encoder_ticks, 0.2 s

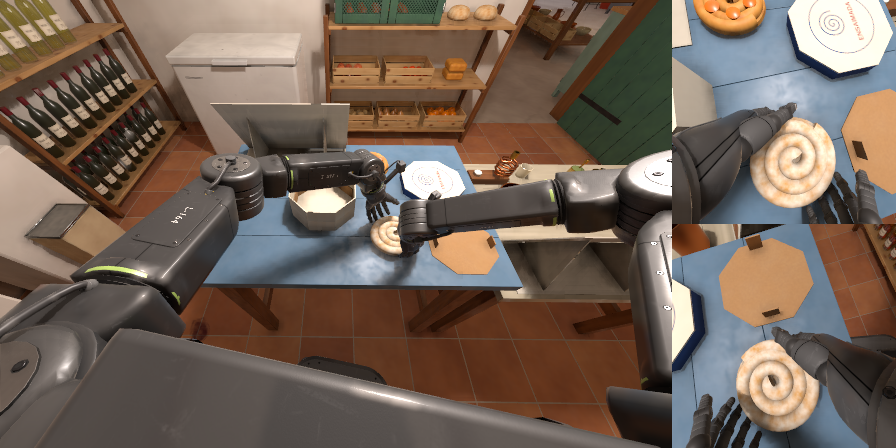R joints 97 27 -127 110 -122 62 51, 516 -105 70, 69 35 -63, -31 -64 -70, 25, tips 57 74 73, 27 106 94, 4 116 97, -18 110 93, -38 89 83. L joints 76 11 -96 64 -87 57 -94, 548 -77 71, -46 -63 -63, -68 -21 70, 24, tips 58 -74 73, 26 -105 94, 5 -116 97, -18 -109 94, -37 -90 83. Torso joints 757. Base. Camera 128 13 597, 58 11 -81, 18 -98 0
3149,2356,601,3300,662,2753,2624,25,57,74,73,27,106,94,4,116,97,-18,110,93,-38,89,83,2916,2169,954,2780,1061,2698,978,24,58,-74,73,26,-105,94,5,-116,97,-18,-109,94,-37,-90,83,757,0,0,2048

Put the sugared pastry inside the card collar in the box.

3190,2427,613,3384,598,2735,2647,23,58,73,73,27,107,93,4,110,101,-17,104,96,-38,89,83,2926,2190,1005,2776,1137,2745,959,21,58,-74,73,26,-105,94,4,-109,102,-16,-104,97,-38,-90,83,758,0,0,2048
